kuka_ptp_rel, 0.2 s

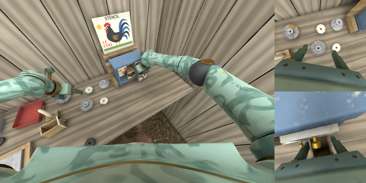R joints 78 5 -99 46 95 -56 30, 639 -36 939, 36 21 -91, 50 -86 0, 72. L joints 66 81 -83 127 74 -73 76, 409 362 1016, 42 1 -91, 1 -100 -1, 82. Torso joints 428. Base. Camera 110 -1 1454, 56 -1 -83, -2 -100 0

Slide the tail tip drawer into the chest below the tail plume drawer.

R: PTP_REL {A1 -0.01, A2 0.00, A3 0.02, A4 -0.03, A5 0.02, A6 0.00, A7 -0.05}
R: GRIP(81.7)
